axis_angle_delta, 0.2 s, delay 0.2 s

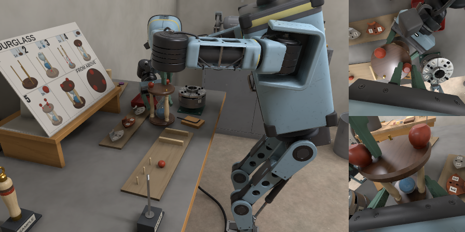R 457 105 71, -50 72 -48, 82 57 -1, 88. L 432 78 173, 1 -1 -100, -47 -88 0, 23. Base. Camera 198 1089 559, 17 -87 -47, -98 -20 1

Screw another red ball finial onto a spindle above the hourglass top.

right position: 0.0 0.0 0.0; rotation: -0.09 -0.55 0.83 0.2; gripper: 8.1
left position: 0.0 0.0 0.0; rotation: 0.01 -0.01 -1.00 35.9; gripper: 1.4
base: 0.0 0.0 0.0
